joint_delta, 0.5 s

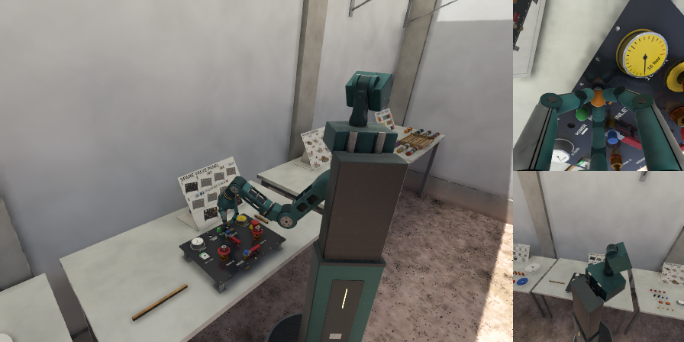R joints -75 29 94 -16 -87 -159, 240 473 95, 0 0 -100, -65 -76 0, 17, tips 0 -16 152, 14 8 152, -15 9 152. Torso joints 677. Base. Camera -894 360 899, 91 -2 -42, 0 -100 4

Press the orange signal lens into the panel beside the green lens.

R500491483499526507485t500518491i477487485m523487486 B500500500
